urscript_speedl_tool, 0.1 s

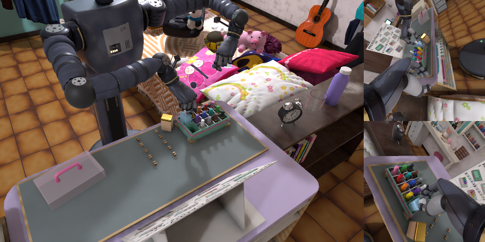R 36 720 839, 0 100 0, 90 0 -44, 10, tips 15 33 124, 24 57 125, 6 59 125, -10 43 56, -22 42 51. L 197 670 1093, 0 100 0, 54 0 84, 24, tips 15 -27 124, 24 -66 125, 6 -66 125, -10 -40 66, -21 -39 60. Base. Camera 831, 2 68 73, 100 -3 0

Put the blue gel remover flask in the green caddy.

speedl(in_tool([-0.004, -0.001, 0.072, 0.00, 0.00, 0.00]), a=5) # right
rq_move(255) # right
set_thumb([0.000, 0.000, 0.000]) # right
set_index([0.000, 0.000, 0.000]) # right
set_middle([0.000, 0.000, 0.000]) # right
set_ring([0.000, 0.000, 0.000]) # right
set_little([0.000, 0.000, 0.000]) # right
speedl(in_tool([0.000, 0.000, 0.000, 0.00, 0.00, 0.00]), a=5) # left
rq_move(191) # left
set_thumb([0.000, 0.000, 0.000]) # left
set_index([0.000, 0.000, 0.000]) # left
set_middle([0.000, 0.000, 0.000]) # left
set_ring([0.000, 0.000, 0.000]) # left
set_little([0.000, 0.000, 0.000]) # left
set_base([0.000, 0.000, 0.00])
